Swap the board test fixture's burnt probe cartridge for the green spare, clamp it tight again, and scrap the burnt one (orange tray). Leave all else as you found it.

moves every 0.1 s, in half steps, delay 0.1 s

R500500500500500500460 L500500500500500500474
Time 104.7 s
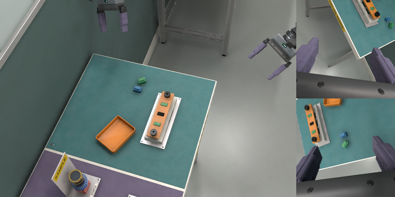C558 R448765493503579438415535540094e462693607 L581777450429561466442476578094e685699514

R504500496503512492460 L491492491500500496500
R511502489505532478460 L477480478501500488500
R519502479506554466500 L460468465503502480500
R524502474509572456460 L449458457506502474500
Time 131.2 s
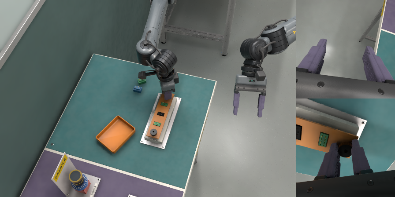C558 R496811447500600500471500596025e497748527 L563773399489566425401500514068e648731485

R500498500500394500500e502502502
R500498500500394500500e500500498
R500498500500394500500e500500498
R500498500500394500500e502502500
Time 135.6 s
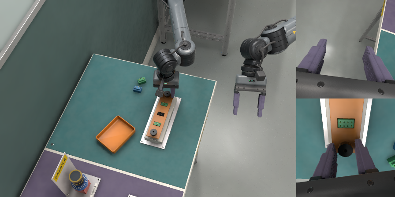C558 R497810447500600500401500514029e506748525 L563773399489566425401500514068e648731485

R500500502
hold
R500500502500500500500
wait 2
R500500502500454500500
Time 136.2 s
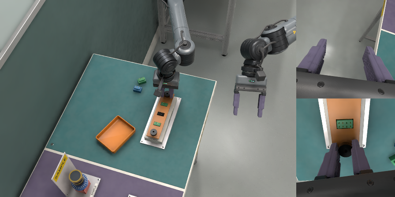C558 R497810446500600500401500517025e506748526 L563773399489566425401500514068e648731485

R500500502500408500500
R500500502500392500500
R498500502500390500500
R498500502502390500500
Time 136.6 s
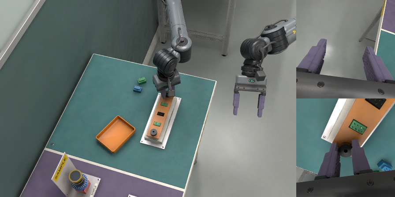C558 R497810446500600500411500454025e504749530 L563773399489566425401500514068e647731485

R498500502502390500500
R498500500500390500500
R498500500500390500500
R498500500500390500500
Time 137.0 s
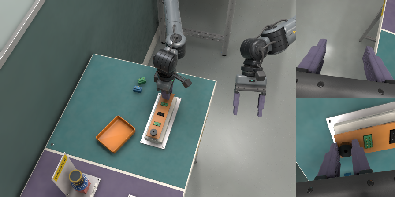C558 R497810447500600500474500403025e503751535 L563773399489566425401500514068e648731485

R498500500500390500500
R498500500500390500500
R498500498500390502500
R498500498500390502500
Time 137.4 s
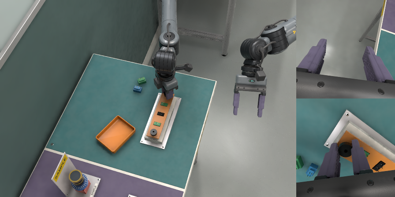C558 R497810447500600500554500416025e503752537 L563773399489566425401500514068e648731485

R498500498500392500500
R498500498500392500500
R498500498500390502500
R498500498500390502500
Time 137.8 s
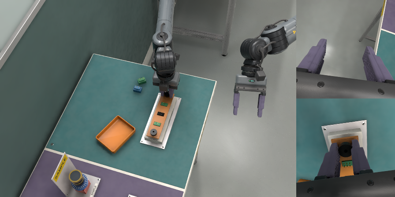C558 R497810447500600500598500483025e502752537 L563773399489566425401500514068e648731485

R500500498500390500500
R500500498500390500500
R500500498500390502500
R500500498500392502500
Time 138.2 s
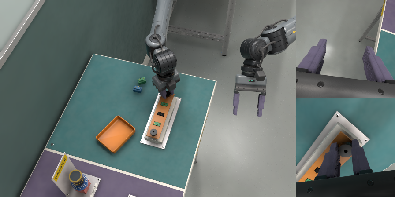C558 R496810447500600500579500562025e502751535 L563773399489566425401500514068e648731485

R500500498500390500500
R500500498500390500500e484490471
R502500498498392500500
R502498498500392500500
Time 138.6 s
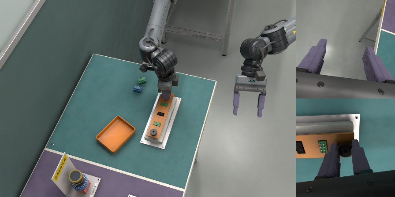C558 R496810447500600500507500600025e499749530 L563773399489566425401500514068e648731485

R502498500500390500500e493494487
R502498500498390500500e502500500
R500498500500392500500e502502500
R500498500500392500500e502500498
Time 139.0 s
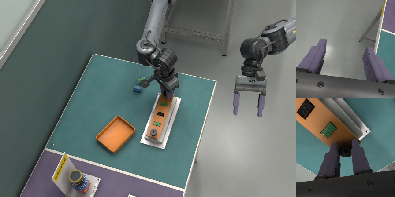C558 R496810447500600500431500572025e497748527 L563773399489566425401500514068e648731485

R500498500500394500500e502498498
R500498500500392500500e504500500
R500498500500398500500e504500502
R500498500500438500500
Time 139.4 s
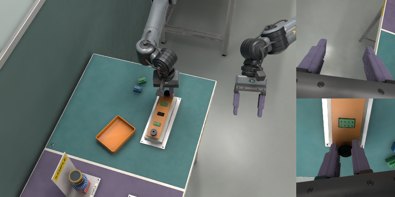C558 R497809447500600500400500498025e498748526 L563773399489566425401500514068e648731485

R500500500500480500500
hold
hold
R502472496500504500500
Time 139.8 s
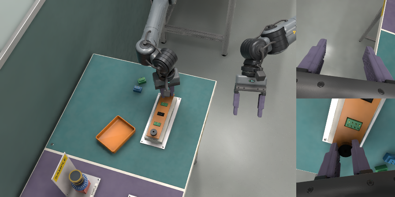C558 R496809447500600500402500481025e498748526 L563773399489566425401500514068e648731485

R509450489500514500500e558500496
R529454460500544500500e537494484
R546468435500576500500
R554478417500590502500
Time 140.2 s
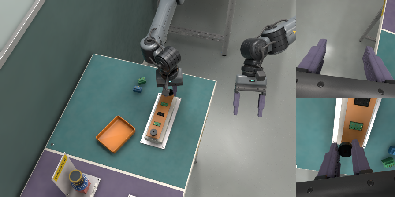C558 R501801441500600500400500505025e505747524 L563773399489566425401500514068e648731485

R555488419500592500500
R544494437498576500500
R531498456498552500500
R516500477498528500500
